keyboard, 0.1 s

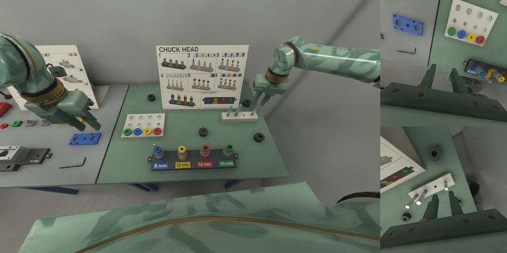R 309 416 404, 0 100 0, 98 0 -19, 26. L -312 326 214, 0 100 0, 100 0 6, 37. Base. Camera 543, 0 84 55, 100 0 0

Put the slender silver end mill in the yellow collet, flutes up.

R> d3 f2 w2
